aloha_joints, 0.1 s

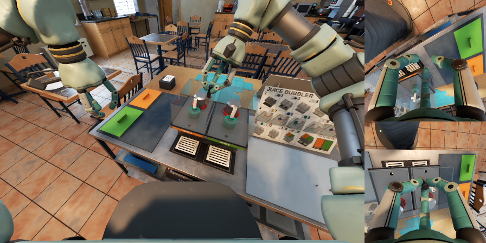R joints 102 30 -69 84 -108 129 161, 482 -97 395, -17 37 -92, 80 60 9, 9, tips 0 -14 146, 10 5 146, -11 5 146. L joints 115 51 -84 113 -116 135 84, 408 253 364, 1 0 -100, 37 93 0, 30, tips 0 23 147, 20 -11 147, -20 -12 147. Torso joints 360. Base. Camera 107 1 616, 69 0 -72, 0 -100 0
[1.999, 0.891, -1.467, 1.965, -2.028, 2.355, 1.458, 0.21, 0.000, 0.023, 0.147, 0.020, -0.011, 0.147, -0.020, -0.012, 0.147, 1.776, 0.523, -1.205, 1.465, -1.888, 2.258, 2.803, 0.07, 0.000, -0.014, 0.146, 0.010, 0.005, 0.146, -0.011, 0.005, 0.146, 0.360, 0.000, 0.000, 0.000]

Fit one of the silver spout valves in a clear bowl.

[1.999, 0.891, -1.467, 1.965, -2.027, 2.355, 1.459, 0.21, 0.000, 0.023, 0.147, 0.020, -0.012, 0.147, -0.020, -0.011, 0.147, 1.742, 0.402, -1.222, 1.361, -1.921, 2.192, 2.819, 0.00, 0.000, -0.004, 0.141, 0.000, -0.002, 0.139, 0.000, -0.003, 0.139, 0.360, 0.000, 0.000, 0.000]
